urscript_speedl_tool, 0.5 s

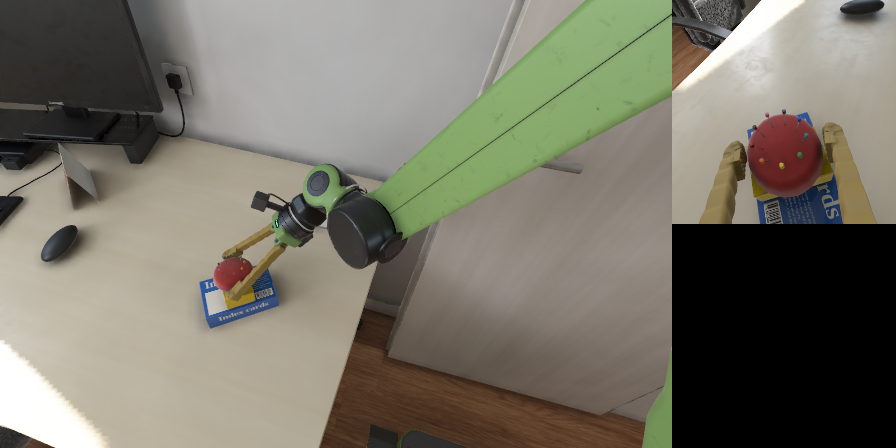R -170 541 380, -72 67 -21, -29 -1 96, 78. Camera 1373, 4 72 69, 100 -5 0

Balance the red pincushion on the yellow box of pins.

speedl(in_tool([0.001, 0.001, -0.005, 0.00, 0.00, 0.00]), a=5)
rq_move(1)
